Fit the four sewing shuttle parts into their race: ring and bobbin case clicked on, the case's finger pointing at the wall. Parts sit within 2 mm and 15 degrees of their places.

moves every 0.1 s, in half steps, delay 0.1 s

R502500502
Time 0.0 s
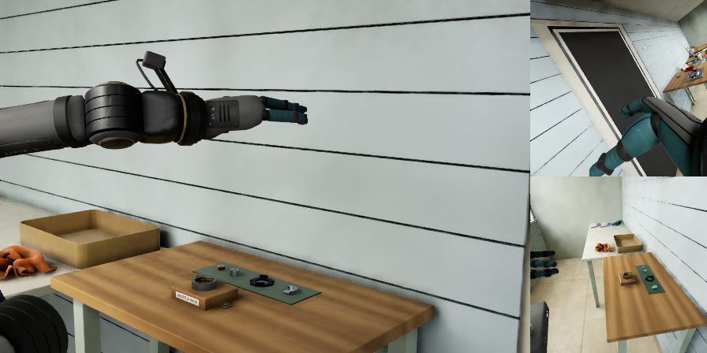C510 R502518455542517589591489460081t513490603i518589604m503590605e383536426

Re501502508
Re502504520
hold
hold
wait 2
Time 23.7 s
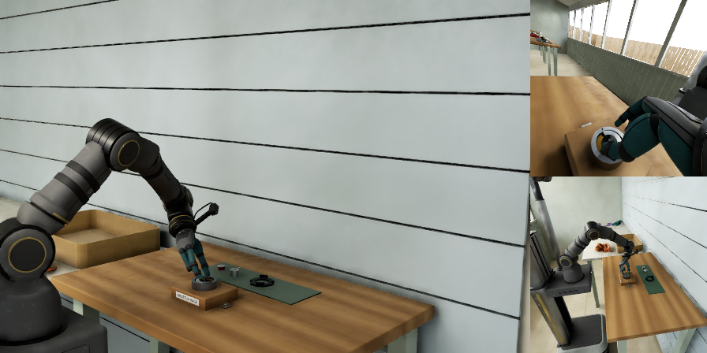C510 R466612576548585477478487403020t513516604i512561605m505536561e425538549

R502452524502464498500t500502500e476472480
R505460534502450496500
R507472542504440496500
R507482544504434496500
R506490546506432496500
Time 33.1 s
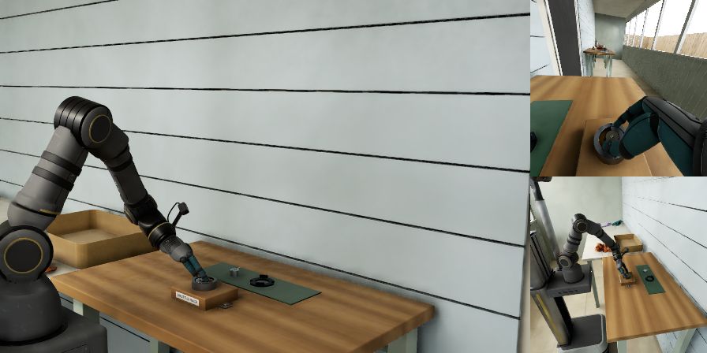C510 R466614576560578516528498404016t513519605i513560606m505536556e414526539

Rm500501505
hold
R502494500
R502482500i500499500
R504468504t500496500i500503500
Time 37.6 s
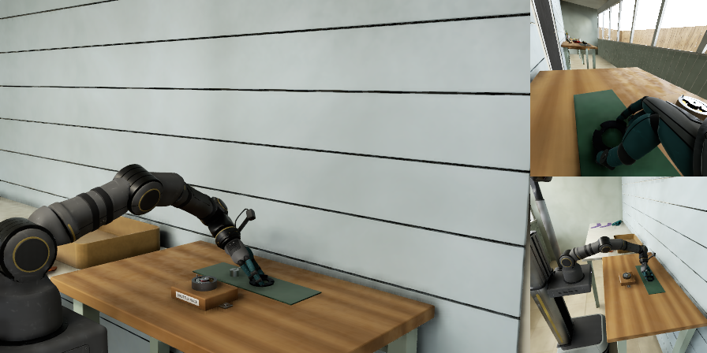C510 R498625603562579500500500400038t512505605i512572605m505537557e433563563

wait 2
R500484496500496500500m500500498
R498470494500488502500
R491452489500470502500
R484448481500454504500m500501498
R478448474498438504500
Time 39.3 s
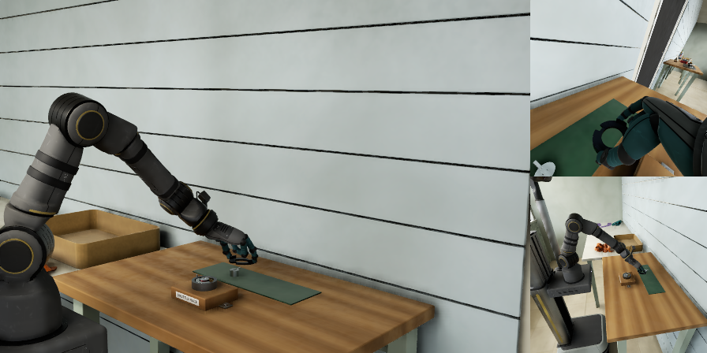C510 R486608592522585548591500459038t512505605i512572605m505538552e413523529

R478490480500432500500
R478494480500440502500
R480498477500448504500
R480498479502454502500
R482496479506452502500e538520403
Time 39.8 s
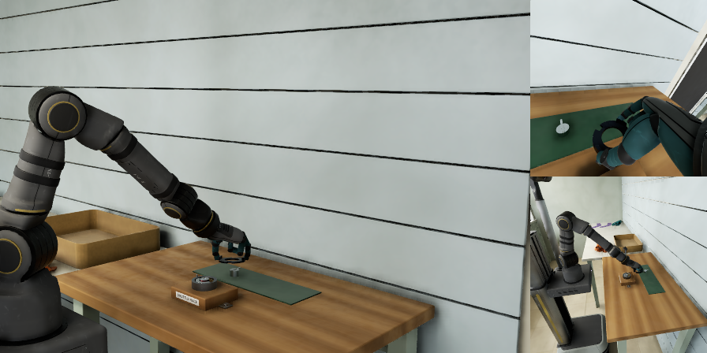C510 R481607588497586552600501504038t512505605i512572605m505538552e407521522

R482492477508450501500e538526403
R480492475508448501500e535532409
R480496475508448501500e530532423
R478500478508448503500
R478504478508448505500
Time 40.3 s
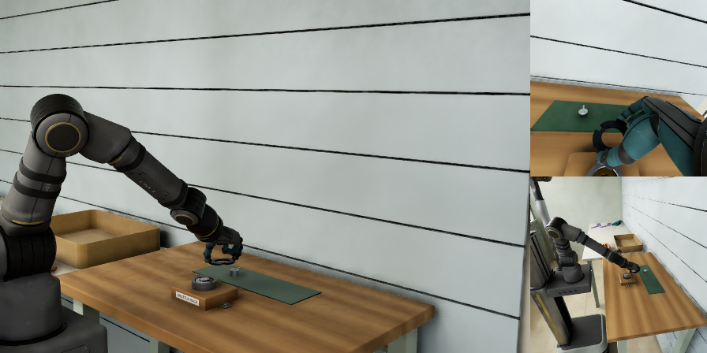C510 R476606583478583551592500539038t512505605i512572605m505538552e415526503

R476506478506448506500
R476508480506448506500
R476512482504448506500
R479516484504450506500
R483520487502460504500
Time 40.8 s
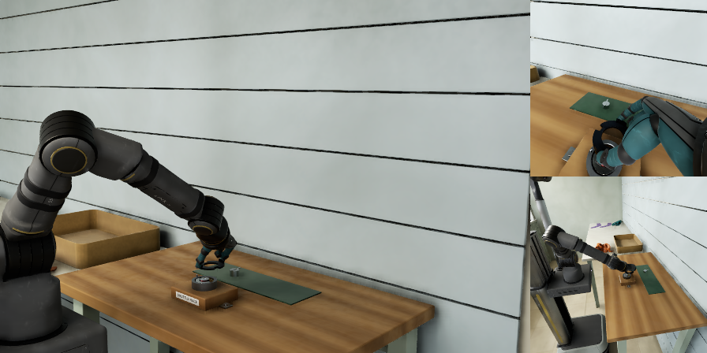C510 R470607579457580543571500571038t512505605i512572605m505538552e421532495

R489520491500472502500
R496514496
hold
R500502500
hold
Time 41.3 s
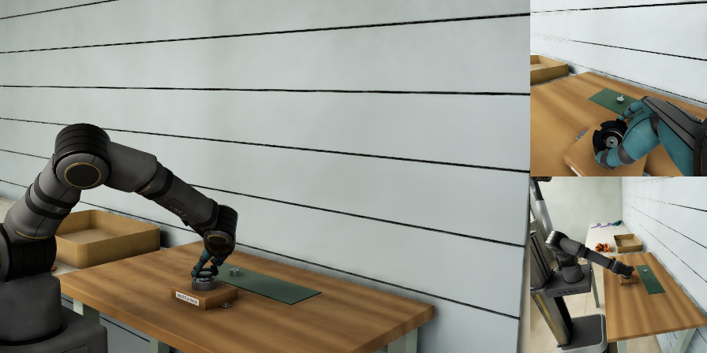C510 R467611576448579534555501583038t512505605i512572605m505538552e427537494

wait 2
R500502500500500502500
R500506500
R500510500
R500512502500500502500
R500514502
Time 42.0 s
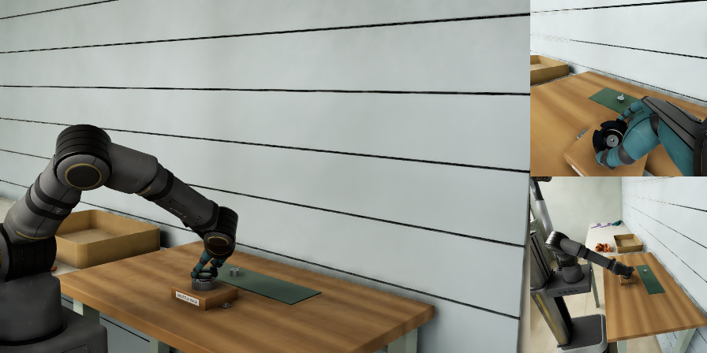C510 R467612576448578534556501583038t512505605i512572605m505538552e427537494

R500512502
hold
R500504500
hold
hold
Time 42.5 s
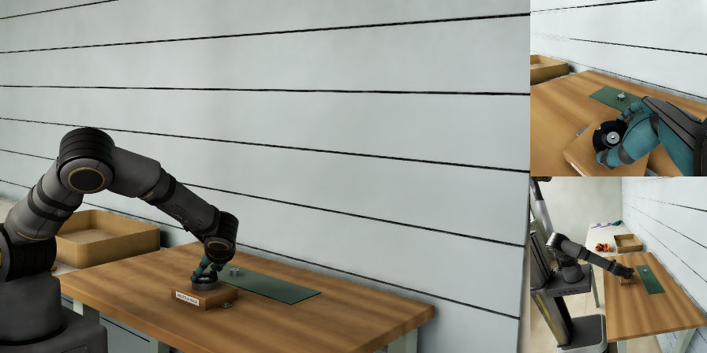C510 R467614576447578534556501583038t512505605i512572605m505538552e428538494

hold
Rt500517499i502483499
Rt500506500i501494500
Rt500499500i500501500
Rt500499500i499501500
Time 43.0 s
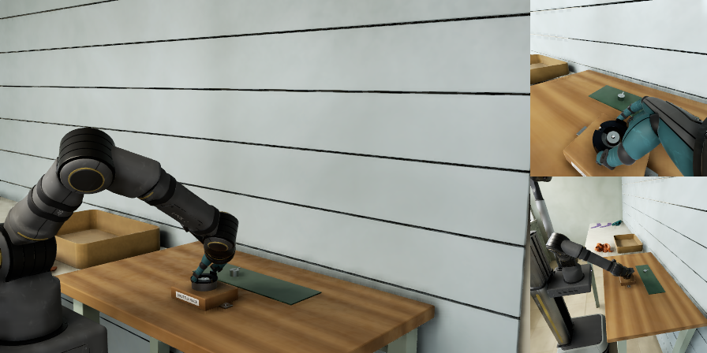C510 R467614576447578534556501583039t512504605i513573605m505538552e428539494

Rt500498500i499502500
Rt500498500i500502500
Rt500494500i500506500m500500502
Rt501496500m500499505
hold
Ri501501500m500500505
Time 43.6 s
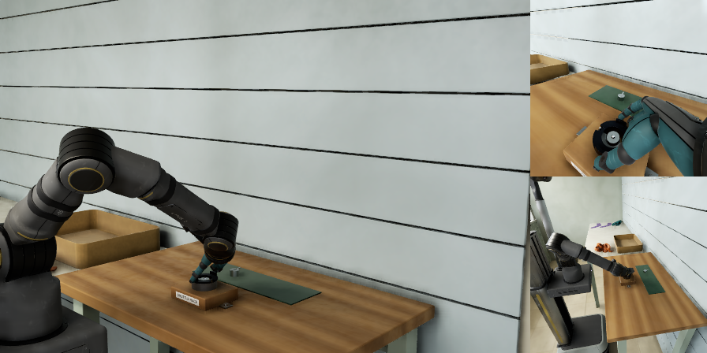C510 R467614576447578534556501583048t512498605i512580605m505538554e428538494

Rm500500505
R500490500
R500480502500498500500t500503500i500497500m500499504
R500478502498490496500t500509500i500491500
R500486504495482490500t500512500i500488500
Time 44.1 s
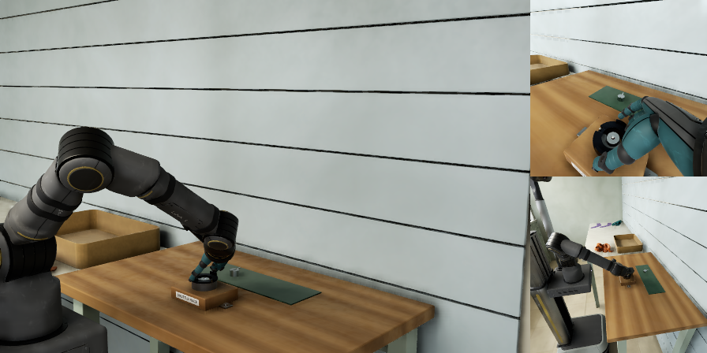C510 R467613576447578534555502583048t513498604i513580605m505537561e428538494

R500494504493472485500t500511500i500488500
R500498504493468483500t500510500i500495500
R500498504492466481500t500502500i500495500
R498498502492464481500t500502500
R498498502494464480500t500502500i500497500
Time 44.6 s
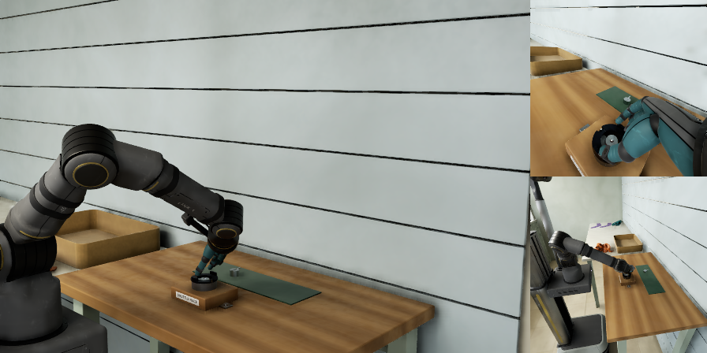C510 R467611576450584521540501592027t513512605i513567605m505536563e429537497

R498498502494464480500t500499500i500499500
R498498504496466480500t500505499i500493499m500500499
R498498504496466480500t500502500i500499500
R498498502499468482500t500506499i500495499
R498500500499474484500t500500501i500503500
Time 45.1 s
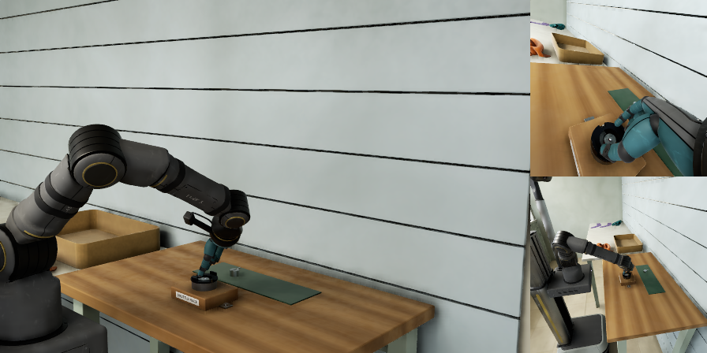C510 R467611577459591506515500599021t513515604i513561605m505536562e431538500

R498504500499482490500t500499500m500500501
R498510500
R500514502
R500514502
R500514502
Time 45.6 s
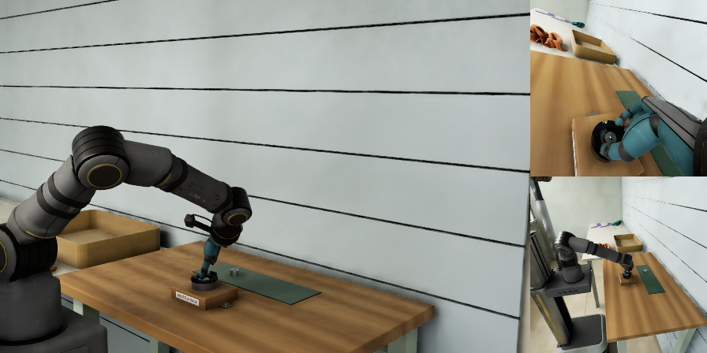C510 R466612576466594501502500600023t513515604i513563605m505536563e432538501

R500516500
R500518500
R500522500
Rt499501501
Rt499506500i500496500m500500499
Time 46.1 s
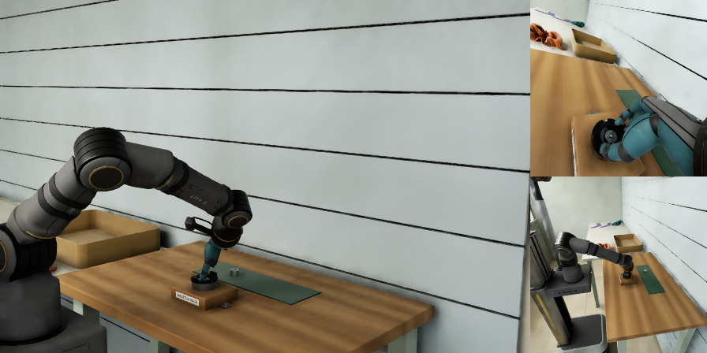C510 R467613577466594501502500600023t514514604i513563605m505536563e433539501

Rt499513498i500489499m500500498
Rt500520496i502481496m500500497
Rt499519496i501482496m500500497
Rt499511497i501486497m500500497
R497510492t499500500i500490498m500500499
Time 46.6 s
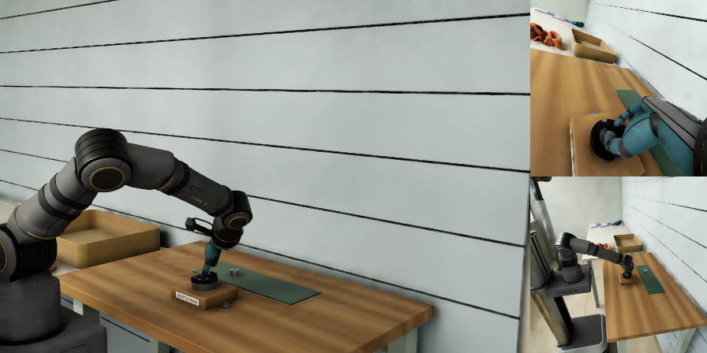C510 R467614578466594502502499600007t514529602i514560604m506536560e433539501

R497494490498500500500t499490503i500499501m500500501
R498478494498506500500t499482503i499507501m500500503
R500462500498514502500t499481502i499511501m500500503
R503456510498528506500
R503460518501542508500
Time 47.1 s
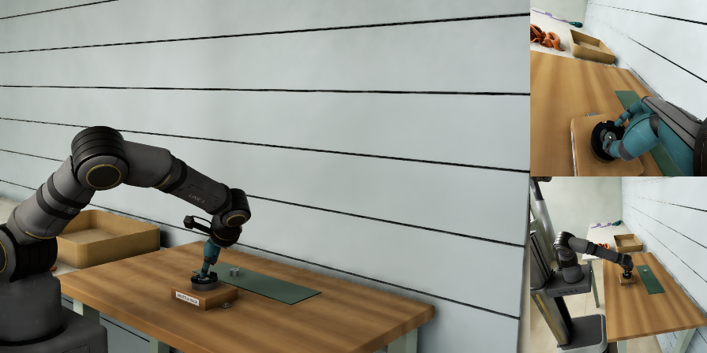C510 R467611577466594503505499600020t513517604i513564605m506536561e431538501

R504472524501556510500
R504480526503562510500
R504486526505564512500t500506500i500495500
R504492524505564512500
R504494526507566509500i500495500
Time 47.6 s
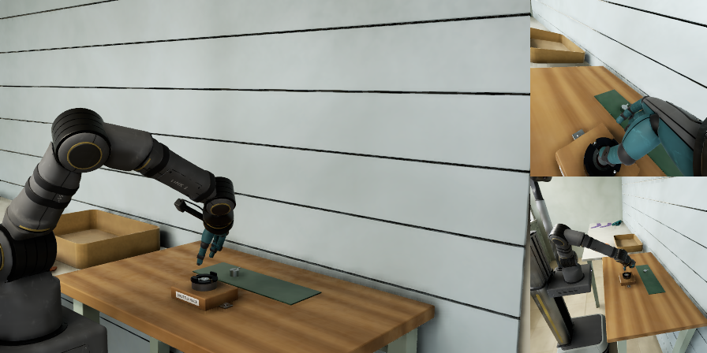C510 R467605582463591517541500591029t512511604i512568605m505536562e423530502

R504498526507566509500t500503500i500497500
R504500528509566507500t501509499i501491499m500500499
R504502526509564507500t500501500i500497500m500500501
R502504526508564505500t500498500i500501500
R502504526508564505500t500496501
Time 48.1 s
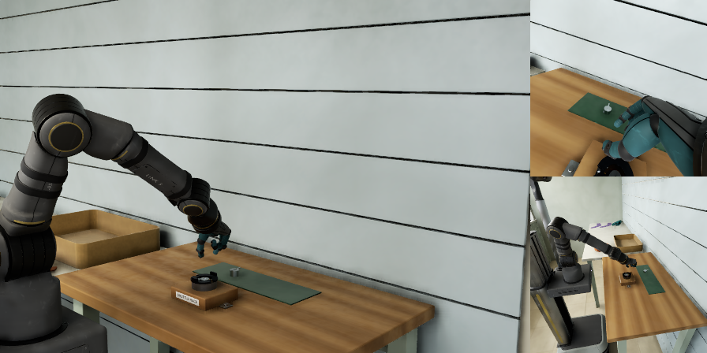C510 R468604588470588538578500562015t513520604i513559605m506536562e414524506

R502506528510564505500
R502508528510566505500
R500510528510564503500
R500510528510564501500
R500508530512564499500
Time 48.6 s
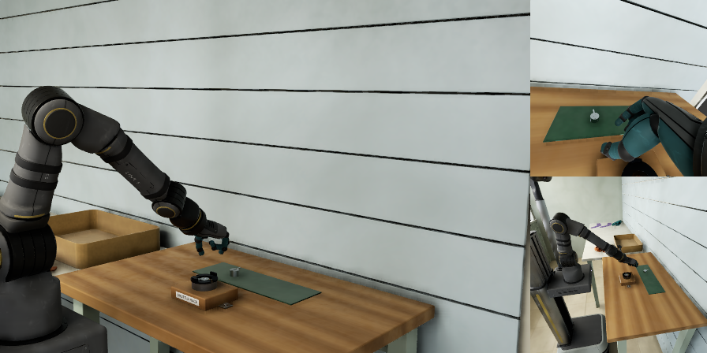C510 R469606594489584554598500520021t513516605i513562605m506536563e408521514

R503508532512566499500
R503512532510566499500
R502516530510566499500
R502518530510566497500
R503518532510566495500
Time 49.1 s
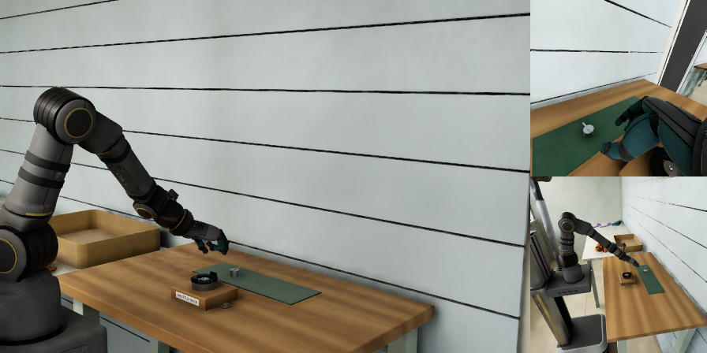C510 R470607600516579559596500473021t513516605i513563605m506536563e412522522

R503520536508566495500
R505522536508564493500
R507526538508564493500
R509530537507562491500
R511534535506554494500
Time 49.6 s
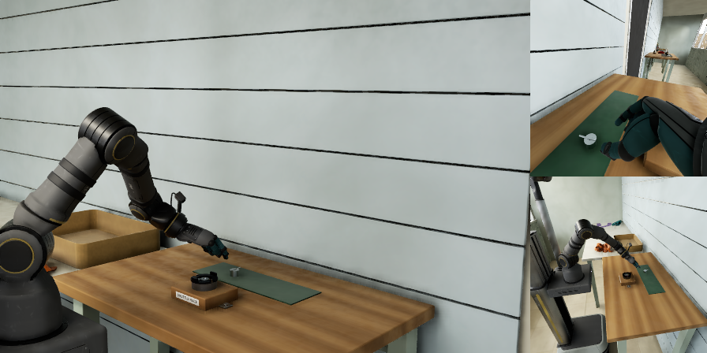C510 R472611607545574550574501433021t513516605i513563605m506536563e427533536

R514534529502540494500
R514528519502524496500
hold
hold
R502500500500500500500
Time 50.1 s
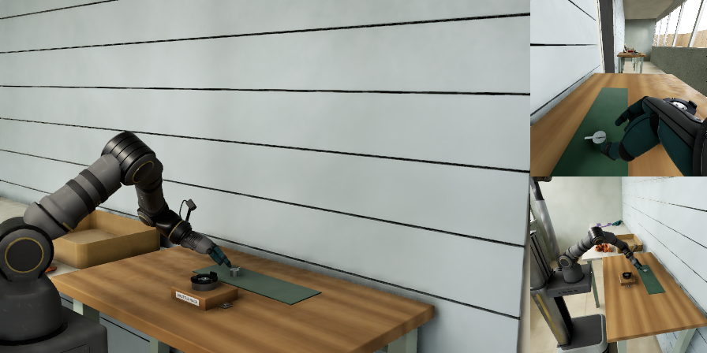C510 R475618613560571537552500415021t513516605i513563605m506536563e432545550

hold
R500500500
R500500500
R506506504
R515514509e511520507
R523522514
R527526516
